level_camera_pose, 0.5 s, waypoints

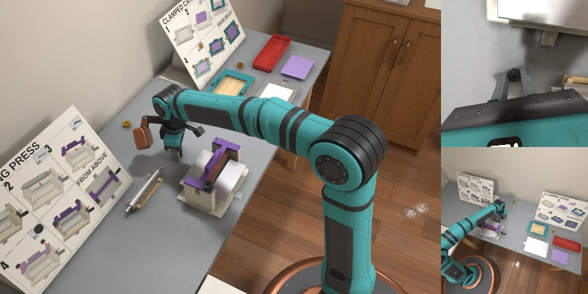R -147 976 844, 0 100 0, -13 0 -99, 26. Camera 1795, -1 75 67, 100 1 0
R463744461500600500487500401026

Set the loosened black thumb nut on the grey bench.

R463745461500600500487500401044
